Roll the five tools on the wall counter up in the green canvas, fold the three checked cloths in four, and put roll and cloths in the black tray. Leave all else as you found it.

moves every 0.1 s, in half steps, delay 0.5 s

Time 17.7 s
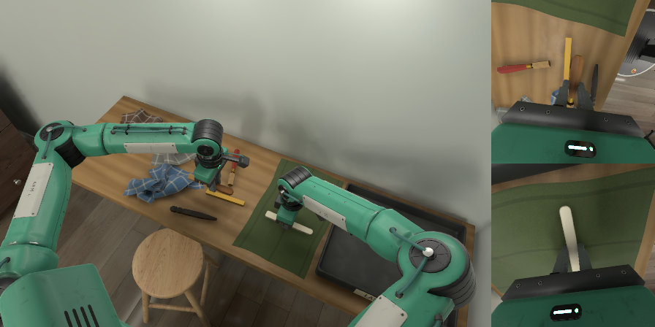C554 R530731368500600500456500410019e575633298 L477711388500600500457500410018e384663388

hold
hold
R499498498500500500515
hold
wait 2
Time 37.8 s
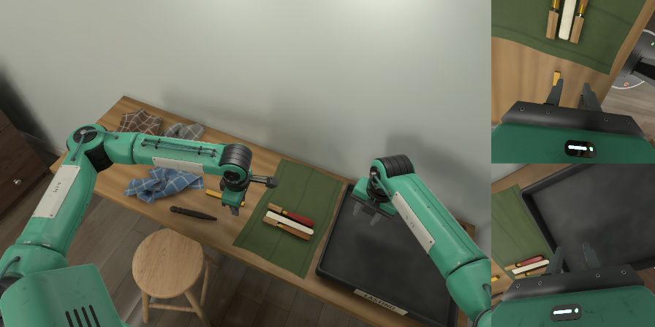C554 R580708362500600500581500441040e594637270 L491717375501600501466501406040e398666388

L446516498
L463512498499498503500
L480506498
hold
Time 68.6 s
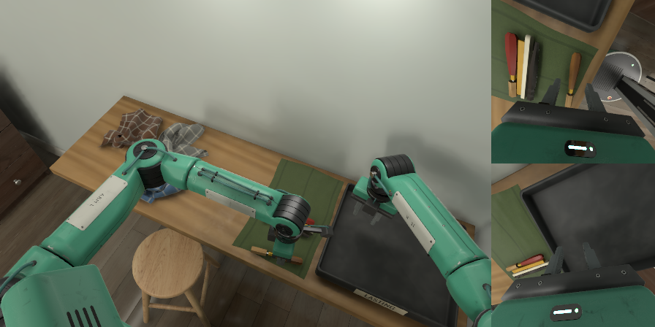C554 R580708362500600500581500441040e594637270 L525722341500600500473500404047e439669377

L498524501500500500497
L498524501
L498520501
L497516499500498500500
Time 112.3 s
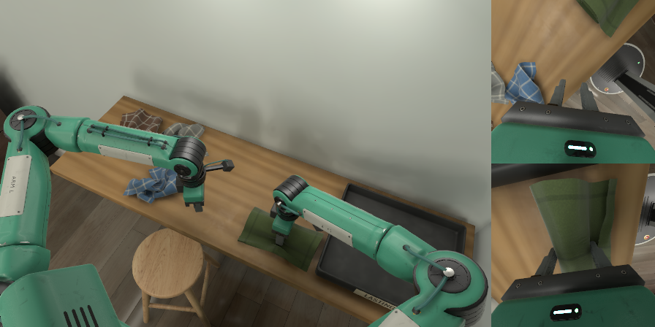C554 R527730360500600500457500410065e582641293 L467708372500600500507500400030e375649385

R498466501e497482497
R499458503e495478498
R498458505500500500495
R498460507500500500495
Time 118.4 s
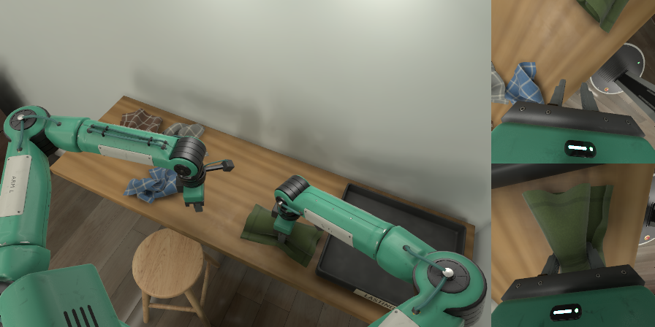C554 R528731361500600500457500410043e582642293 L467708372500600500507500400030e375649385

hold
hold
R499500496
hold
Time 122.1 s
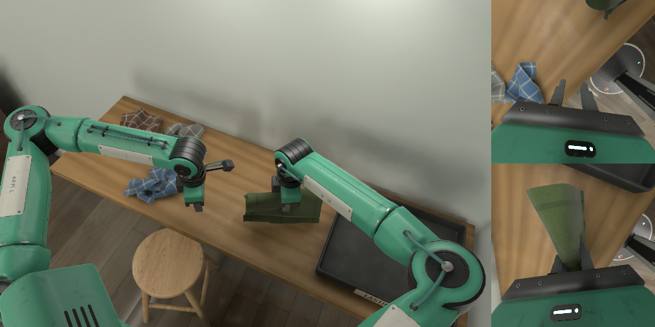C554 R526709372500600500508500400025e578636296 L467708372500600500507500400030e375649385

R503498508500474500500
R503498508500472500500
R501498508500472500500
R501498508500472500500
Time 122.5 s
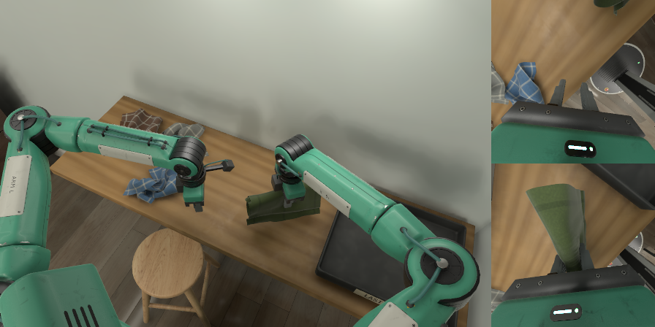C554 R527708375500600500525500403025e577636297 L467708372500600500507500400030e375649385

R503498508500472500500
R503500508500472500500
R502500506500474500500
R502500506502474499500
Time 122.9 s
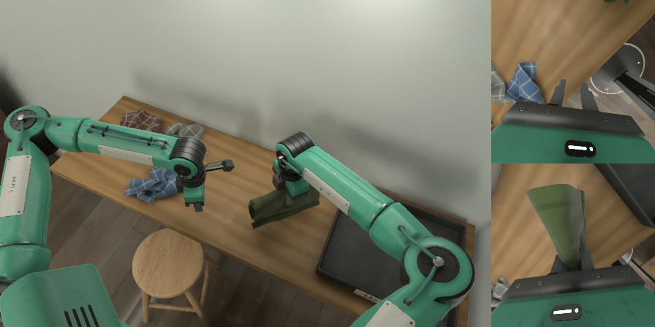C554 R527709377500600500546500411025e576638299 L467708372500600500507500400030e375649385

R504498505502472499500
R504500505500472500500
R502502506499472498500e493504509
R499502504499472498500
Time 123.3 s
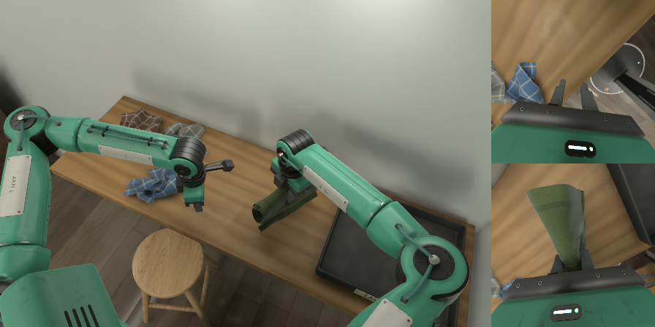C554 R528709379500600500563500422024e576640300 L467709372500600500507500400030e375649385

R501500504500474500500
R503502501500476500500
R503502501500478500500
R501500502500484500500
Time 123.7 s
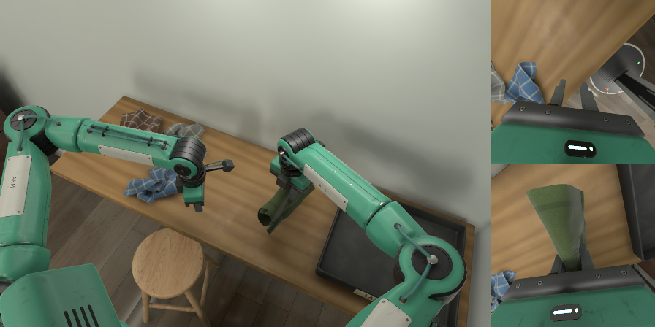C554 R528710381500600500576500435024e576641300 L467708372500600500507500400030e375649385

R500498500500488500500
R499498498
hold
hold
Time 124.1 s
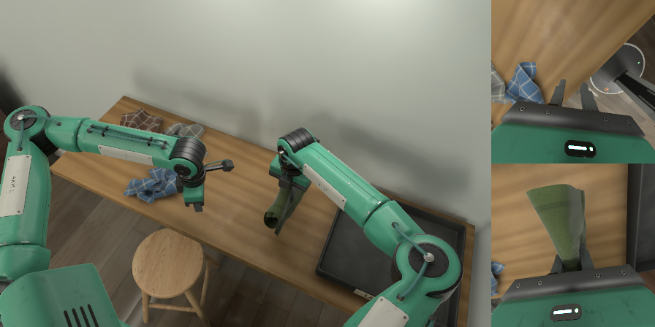C554 R529711382500600500587500450024e575642301 L467709372500600500507500400030e375649385

hold
hold
hold
R499504498
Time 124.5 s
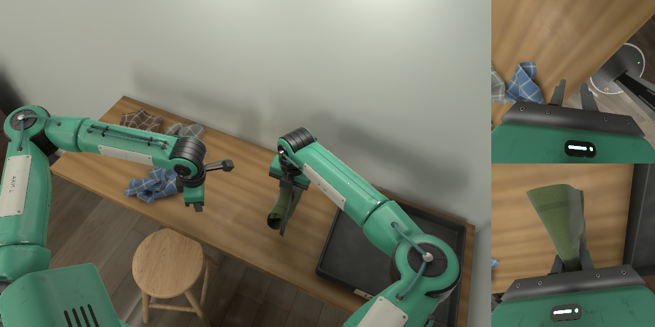C554 R529711382500600500590500456024e575643302 L467709372500600500507500400030e375649385

R499510498
R501518496
R502522495
R506522494499500498500
R509518495499500496500
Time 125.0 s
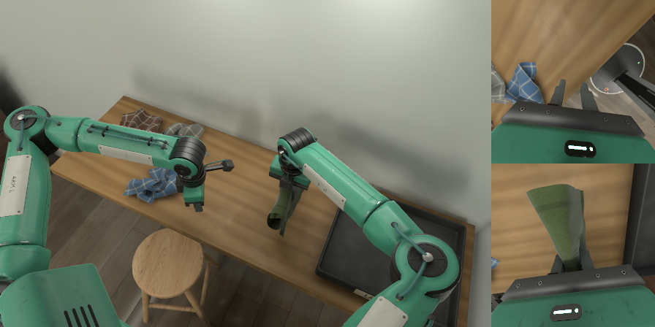C554 R529711382500600500590500456024e575643302 L467708372500600500507500400030e375649385

R514516491498500494500
R519514487495500493500
R524512485495500493500
R527510486497500492500
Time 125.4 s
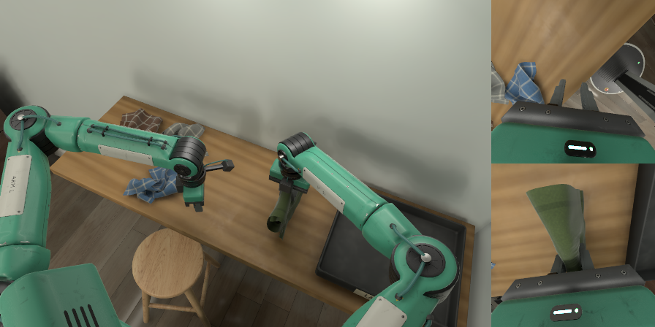C554 R529716382500600500590500456024e575645302 L467709372500600500507500400030e375649385

R526512484497500492500
R526512484495500493500e501498497
R524512485495500493500
R521510488497500492500
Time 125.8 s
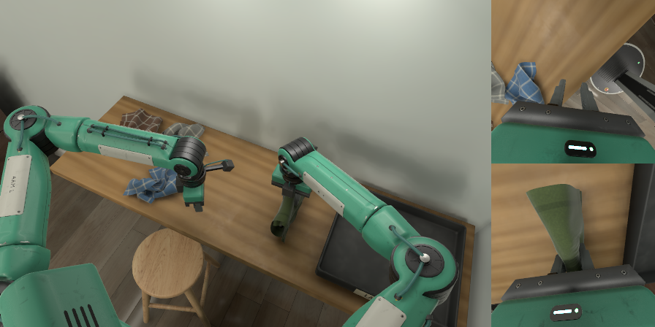C554 R533720380505600497590494456024e576646301 L467709372500600500507500400030e375649385

R523512486497500492500
R523512486498498494500
R523512486498498494500
R521510486496500495500
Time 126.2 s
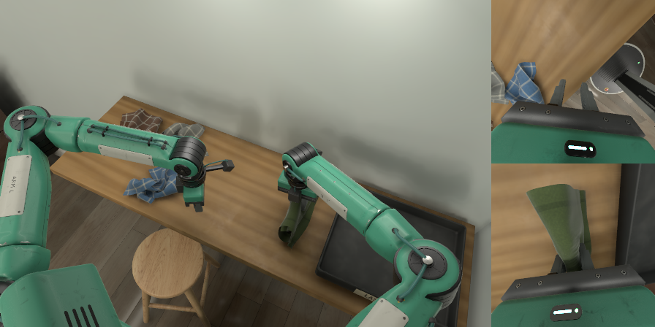C554 R538723378509599495589489457024e577646300 L467709372500600500507500400030e375649385

R521512488496500495500
R519512489498500494500
R516512490499500496500
R512512492
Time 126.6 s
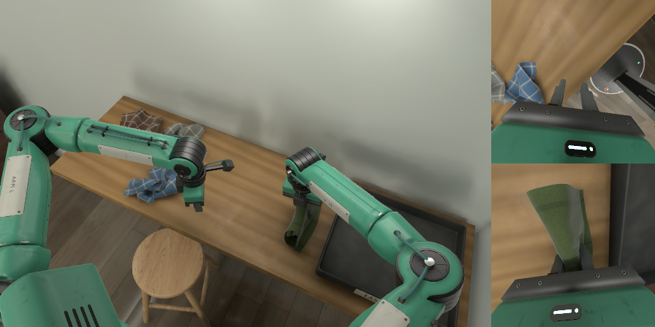C554 R543726375514599493589484457024e578646299 L467708372500600500507500400030e375649385

R508512493499500498500
hold
hold
hold
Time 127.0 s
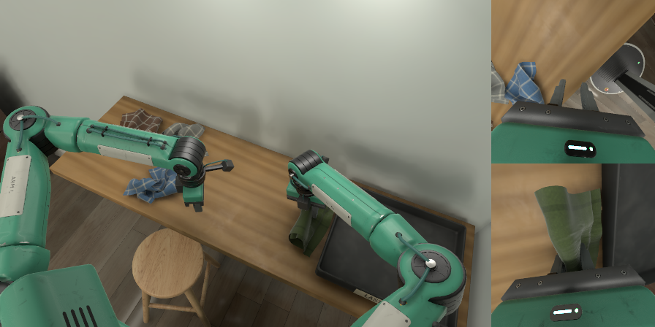C554 R547727374518598492588480458025e579647299 L467708372501600500507500400030e375649385

hold
hold
hold
hold
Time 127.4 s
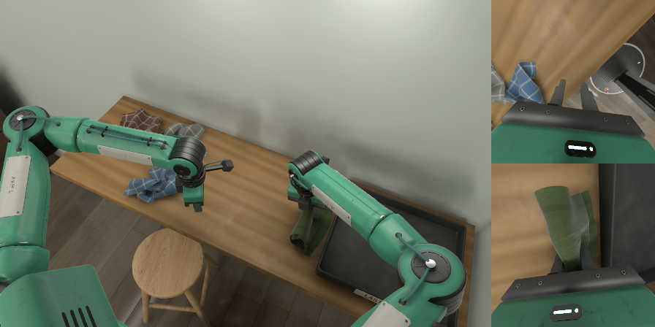C554 R547727373519598491588479458025e579646299 L467708372501600500507500400030e375649385

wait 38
R503506497
R501502497497500499500
R499498498496500495500
R497496499495502491500
R496496499493502486500
R496496499491500480500
R494496500490500478500
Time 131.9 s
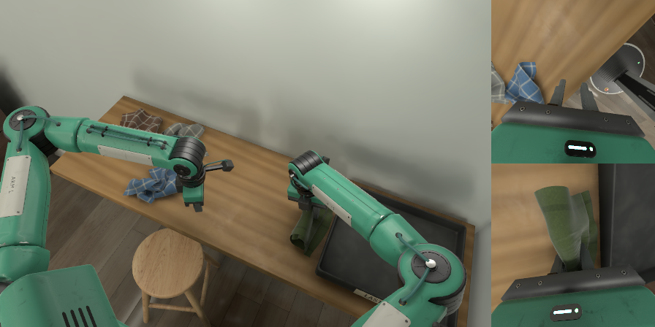C554 R548727373520598491588479458025e579646298 L467708372500600500507500400030e375649385

R494496500490500476500
R494496500488500477500
R496496499488500479500
R496496499490500478500
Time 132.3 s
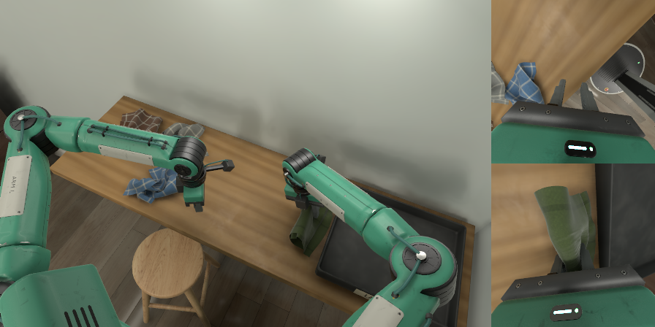C554 R547726373530594486585467459025e574645303 L467708372500600500507500400030e375649385

R496496499490500478500
R494498500488500479500
R494498500490500482500
R496498499493500486500
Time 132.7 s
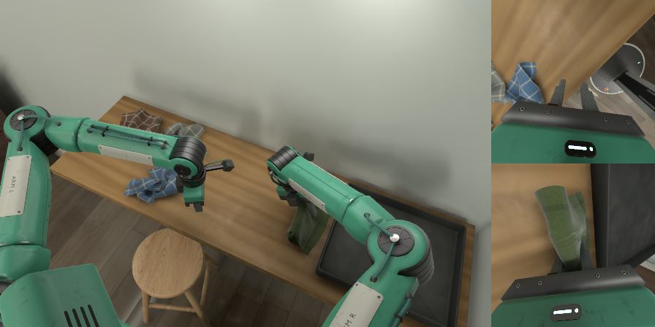C554 R546726374543588479579452462025e567644309 L467708372500600500507500400030e375649385

R497498499497500491500
hold
R501496496499502498500
hold
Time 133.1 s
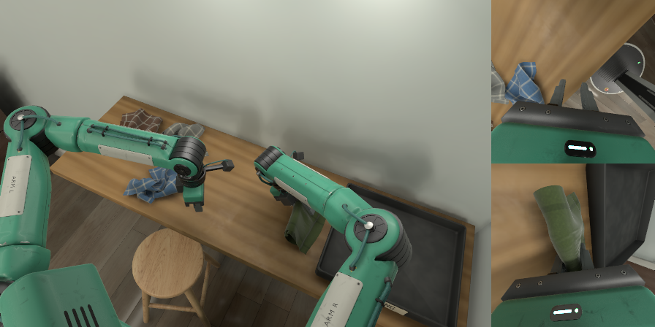C554 R545726374556578473571438466024e559644315 L467708372500600500507500400030e375649385

hold
R499498498
hold
R501498497
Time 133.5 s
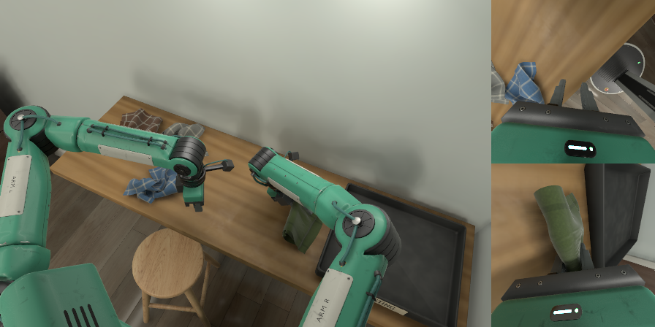C554 R545726375560574471567433468024e555645317 L467708372500600500507500400030e375649385

R503496497500500500510
hold
R502494495500500500509
R502494495
R503494497
R503496497
hold
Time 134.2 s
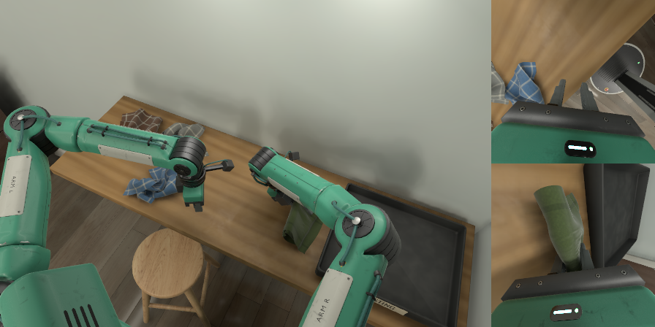C554 R545726375560574471567433467035e555645317 L467708372500600500507500400030e375649385

hold
hold
hold
R492496501501500502500
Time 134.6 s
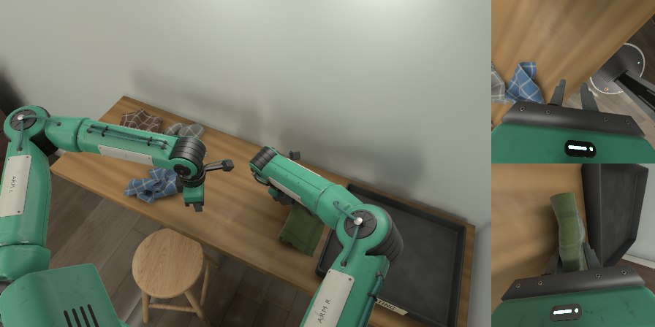C554 R545725374560574471567433468040e556645317 L467708372500600500507500400030e375649385

R484490503501500504500
R477484508502500506500
R474480511505500507500e486492507
R472478512505500507500
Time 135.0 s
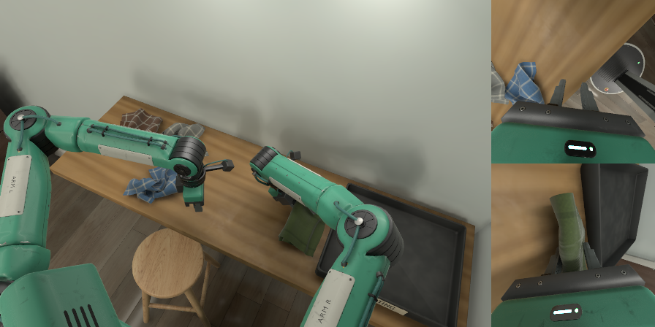C554 R546725374560574471567433468040e556644317 L467709372500600500507500400030e375649385

R475476509505500507503
R481476507503500509500
R487476505505500509507
R491474499510498511500
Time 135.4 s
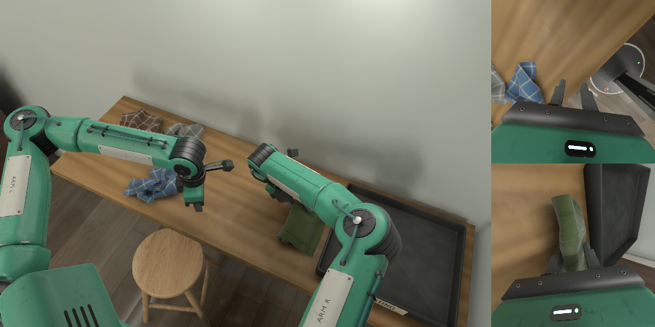C554 R542723376558576472569435467040e555644317 L467709372500600500507500400030e375649385

R491474493515496514509
R487470481519494519500
R482468468524494521509
R477468457527494522500
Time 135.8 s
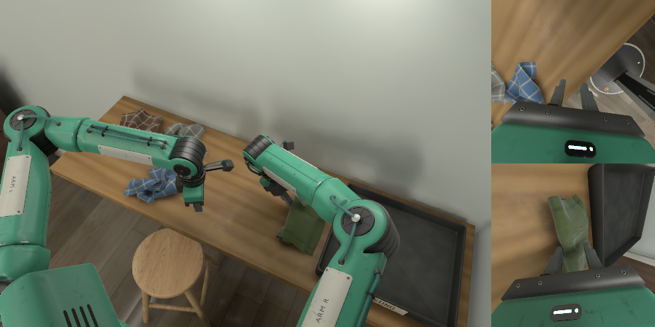C554 R537718378554580474572441465048e554641317 L467709372500600500507500400030e375649385

R475472452526494520507
R476482451527494518500
R479492452530494513507
R482500453530494506500e540490452
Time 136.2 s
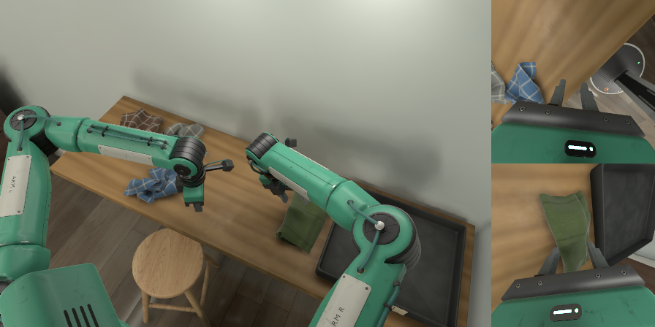C554 R534712375543589488581456461066e563635309 L467709372500600500507500400030e375649385

R483504451533496503506
R486510448534496501500
R491518444534496501507
R492522441534496501500
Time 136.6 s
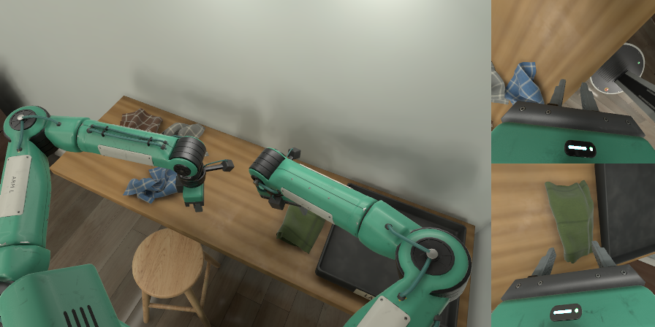C554 R529708365532594509587475457080e576632296 L467708372500600500507500400030e375649385

R491526439532496501505
R492530441530496500500
R493530450525496500500
R494524460521498499500
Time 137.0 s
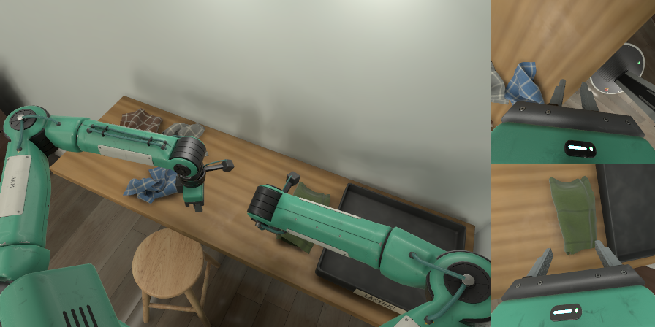C554 R527710356530590530588485456093e581630289 L467709372500600500507500400030e375649385

R496518472515498499500
R498510484
R498502494503500501503
R499498498
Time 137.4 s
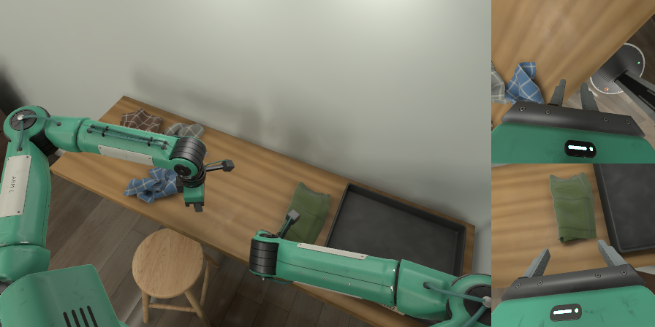C554 R525716343528580553590497456098e589637281 L467708372500600500507500400030e375649386

hold
hold
hold
hold
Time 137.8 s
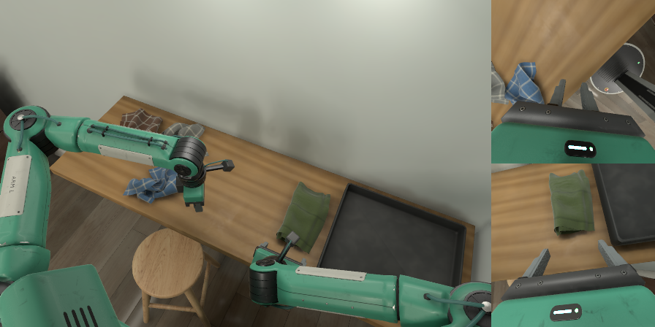C554 R525719339528577558590500457099e591641280 L467708372500600500507500400030e375649386

R498498501
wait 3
R503492508494500502500
R509484518487500505504e500474487
R517478530478500510500
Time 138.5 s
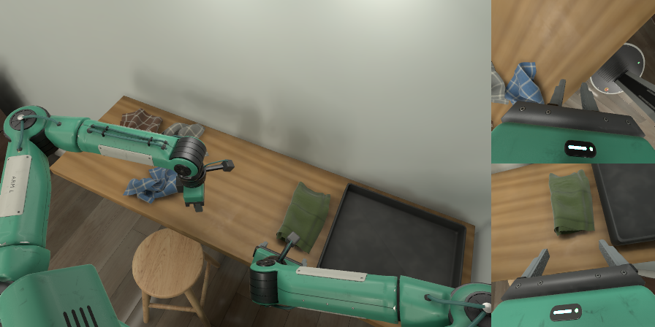C554 R525719339528577558590500457101e591641280 L467708372500600500507500400030e375649386

R521476537473500514503
R526478544471500514500
R527482548471500514500
R529490553471500514500
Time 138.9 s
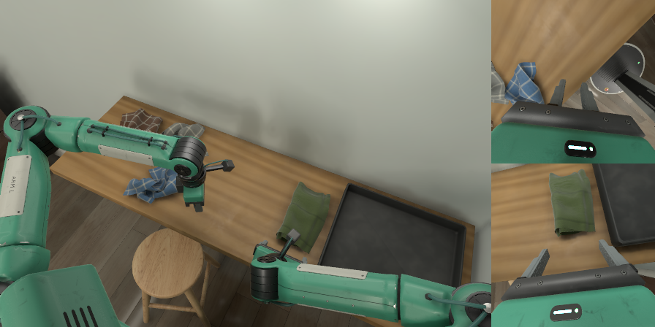C554 R525718341527578556590500457102e591640280 L467708372500600500507500400030e375649386

R530496555471500514500
R534504567471500514500
R539510575471500514500
R540514573472500512500
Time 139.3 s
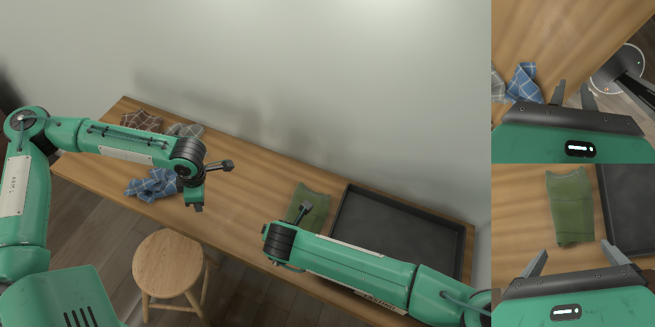C554 R530714349519590539590500457108e591635276 L467708372500600500507500400030e375649385

R535516562474500511500
R520518538480500509500e475524545
R507518514487500507500e485520529
R503520501494500502500e493516515
